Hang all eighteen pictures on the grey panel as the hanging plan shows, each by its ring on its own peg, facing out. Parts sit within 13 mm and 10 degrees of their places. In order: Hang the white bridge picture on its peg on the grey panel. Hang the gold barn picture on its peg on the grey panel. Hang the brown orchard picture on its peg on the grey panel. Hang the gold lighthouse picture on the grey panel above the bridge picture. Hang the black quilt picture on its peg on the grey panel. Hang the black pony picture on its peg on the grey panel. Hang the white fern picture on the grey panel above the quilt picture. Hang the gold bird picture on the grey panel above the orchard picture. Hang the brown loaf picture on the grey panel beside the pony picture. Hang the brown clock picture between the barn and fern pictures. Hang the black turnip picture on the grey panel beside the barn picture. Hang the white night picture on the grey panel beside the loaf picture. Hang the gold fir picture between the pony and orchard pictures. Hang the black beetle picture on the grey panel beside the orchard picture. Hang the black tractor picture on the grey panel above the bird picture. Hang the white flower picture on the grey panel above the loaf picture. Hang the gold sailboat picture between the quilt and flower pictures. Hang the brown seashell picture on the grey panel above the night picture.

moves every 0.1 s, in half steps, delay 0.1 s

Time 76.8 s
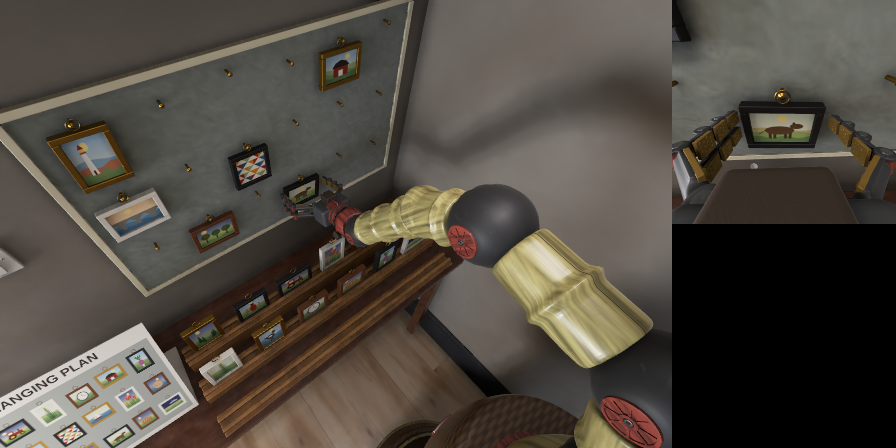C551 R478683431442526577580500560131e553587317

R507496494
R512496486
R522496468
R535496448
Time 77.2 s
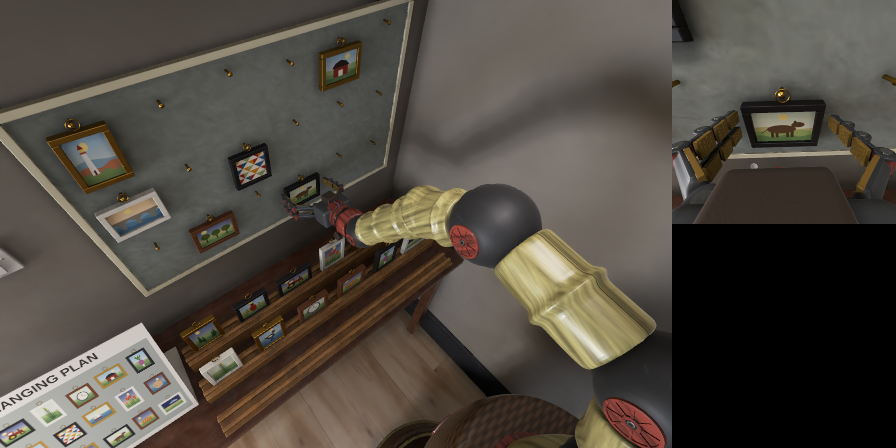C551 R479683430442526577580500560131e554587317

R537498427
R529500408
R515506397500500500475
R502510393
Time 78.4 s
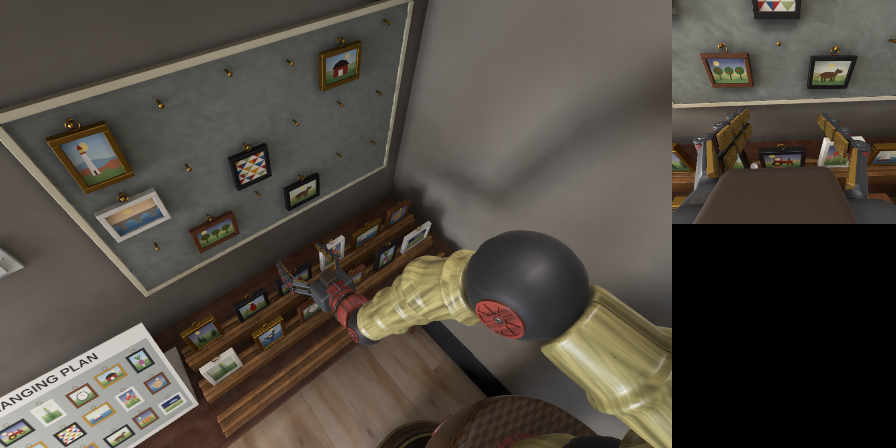C551 R479691374442526577580500560106e549577289

R459520406
R457524406
R454526407
R452526410
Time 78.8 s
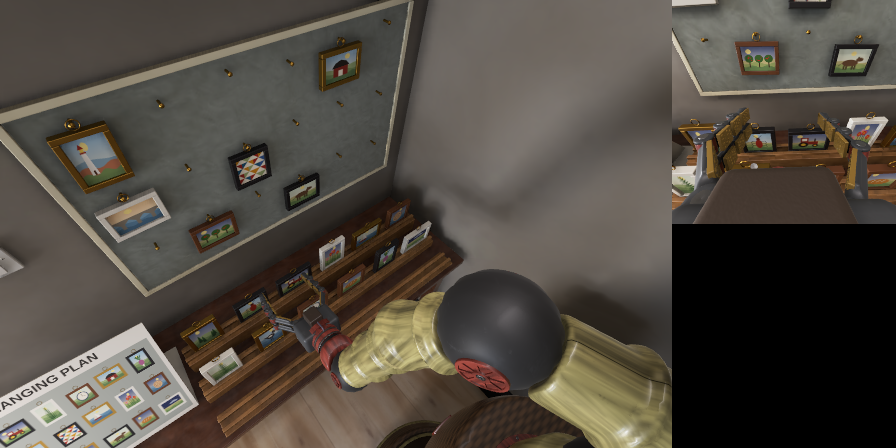C551 R469696350443526578580500560106e540580279

R450526410
R449528413
R446532416
R444536418
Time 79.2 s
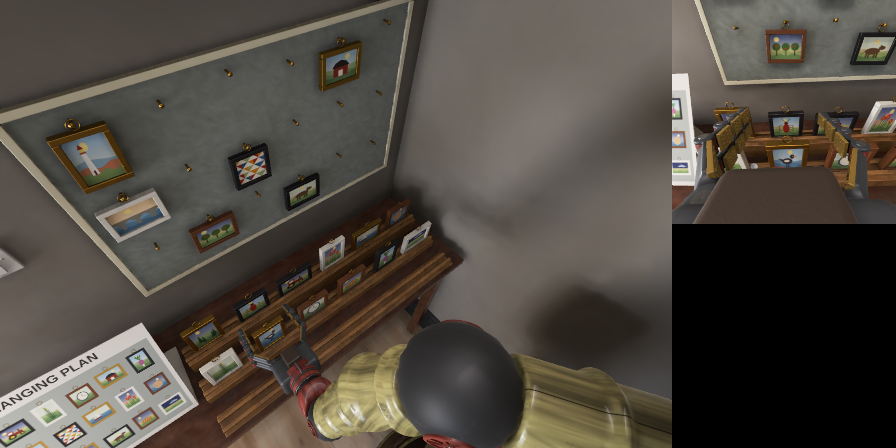C551 R457703331443526578580500560106e529586268

R442536423
R439538428
R442540440500498500500
R451538454
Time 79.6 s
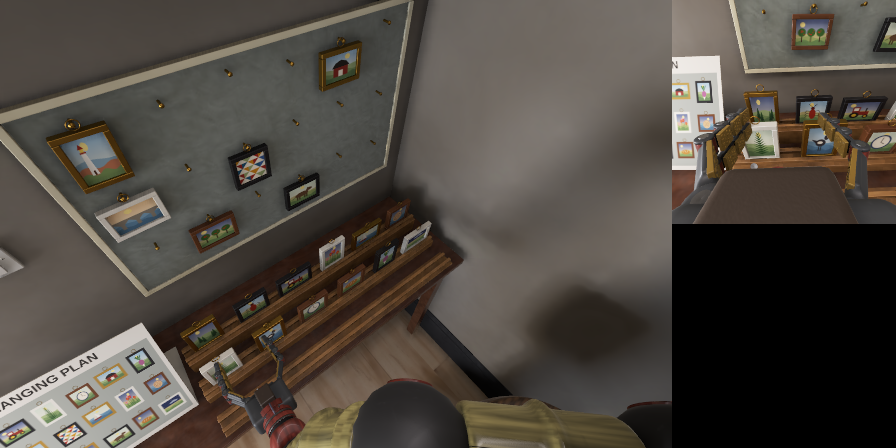C551 R446710316443526578580500559106e519595257

R464528469
R476516482
R489508491
Re501516498
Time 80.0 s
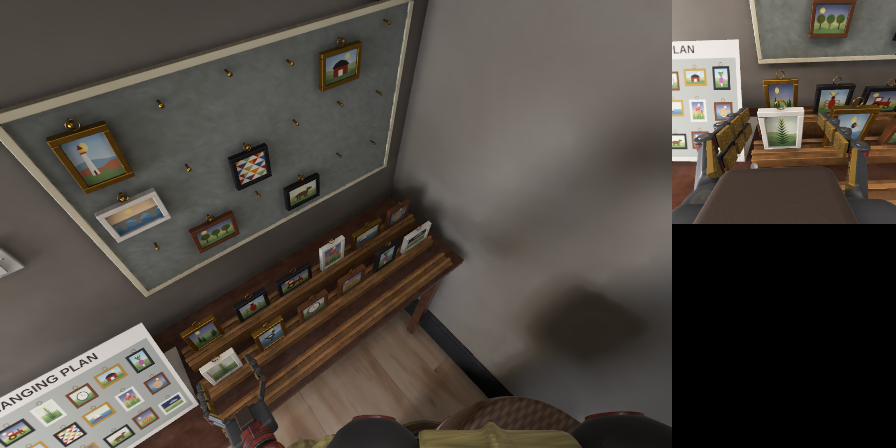C551 R435719307443526578580500560106e513603252

hold
R504496499
hold
R499502502
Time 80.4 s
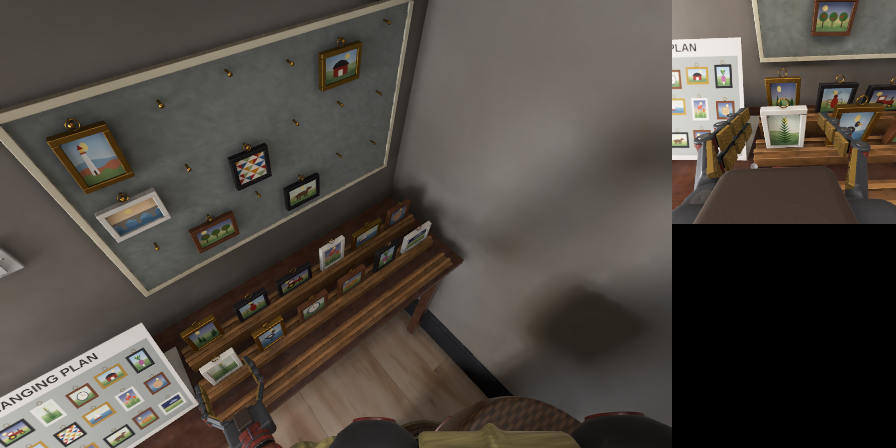C551 R435719307442526577580500560106e513604252

R495510510
R487520520
R481526529
R481526529
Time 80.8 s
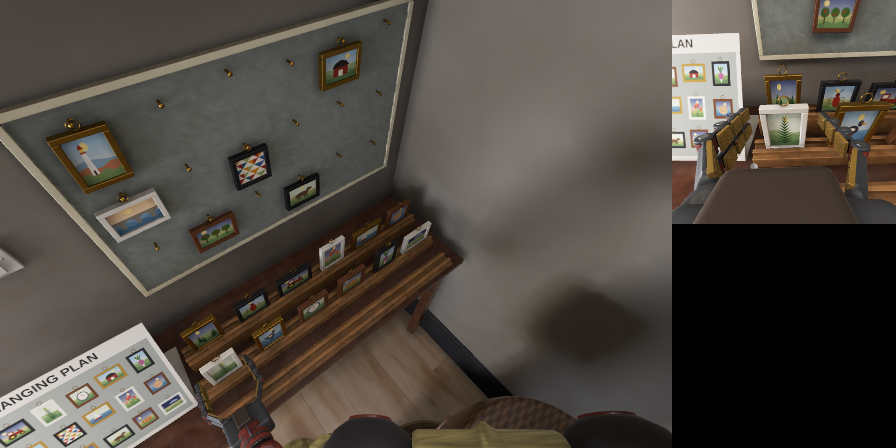C551 R433722309442526577580500560106e511607254

R485516525
R490506515501500502472
R497498509
hold
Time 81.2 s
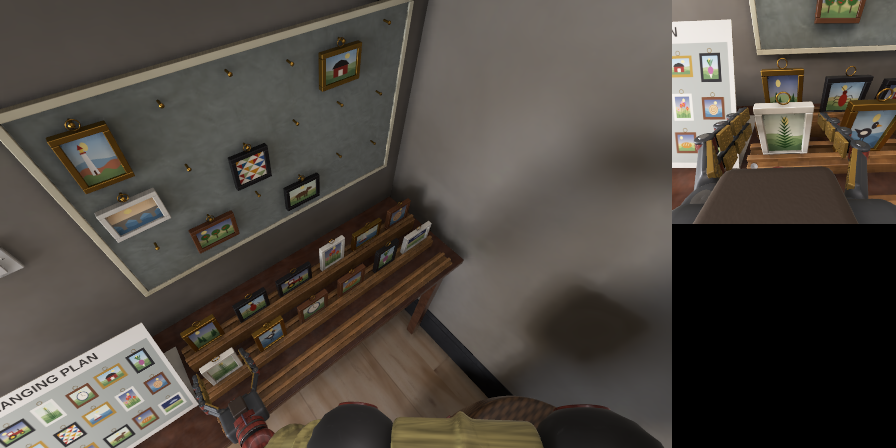C551 R429727314442526577580500560106e509612257

hold
R502498499
hold
hold
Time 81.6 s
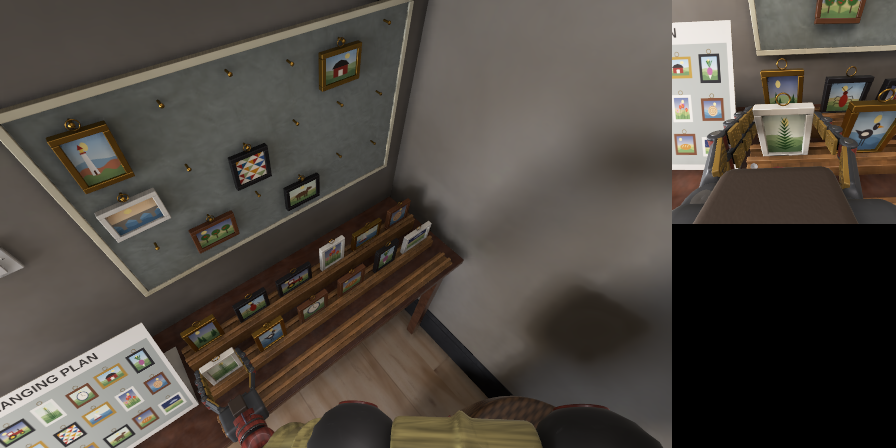C551 R429727315442526577580500560090e508612257

hold
hold
R502486499
R502472501
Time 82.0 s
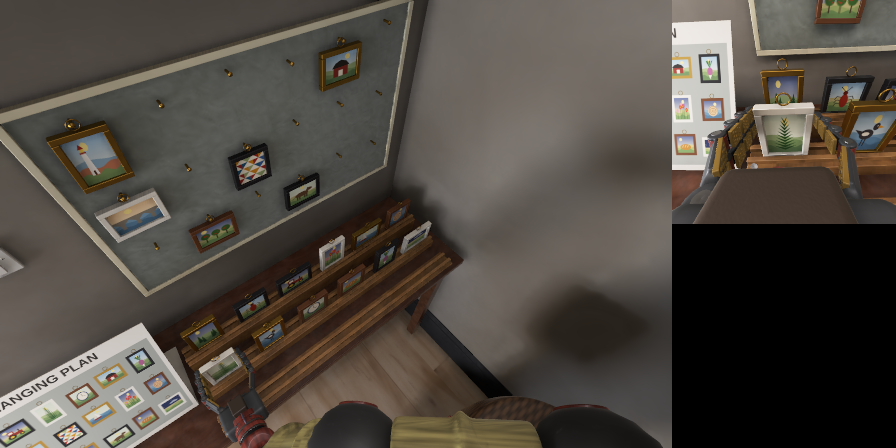C551 R429727315442526577580500560089e508612257

R502446501
R504424507500500500500
R510406520
R513400536e541428519
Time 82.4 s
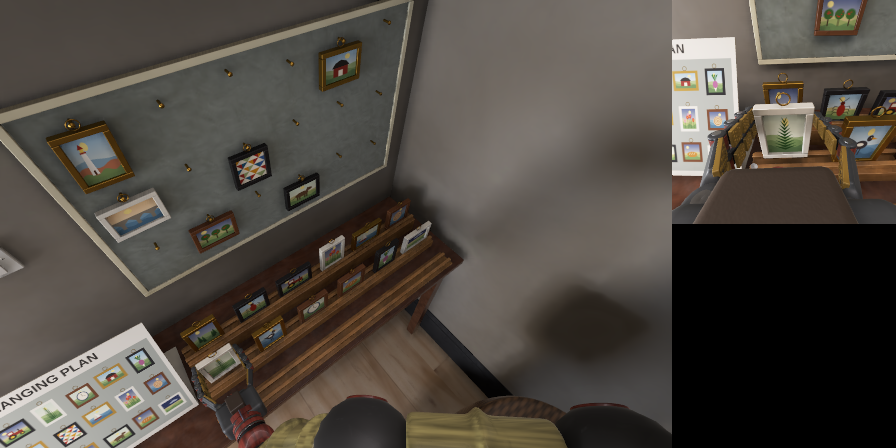C551 R429717315442526577580500560089e512604258

R516400547e549434523
R517402551
R518404555
R520408559
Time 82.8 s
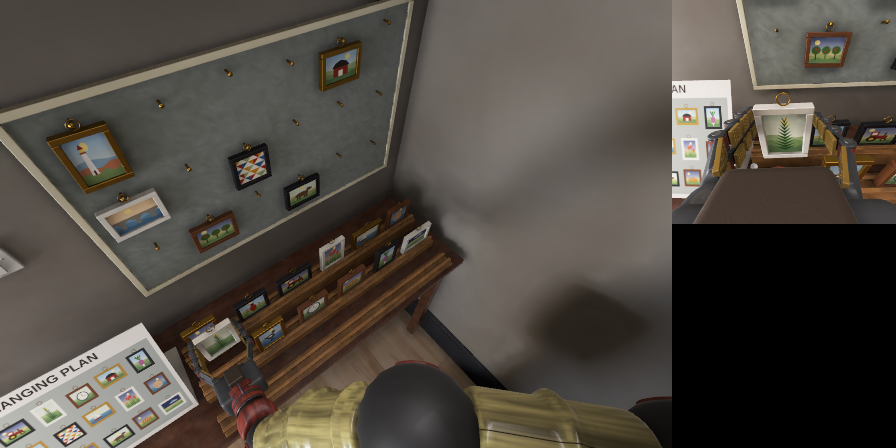C551 R431699323442526577580500560089e523588262

R520408561
R520408561
R523410562
R523410564
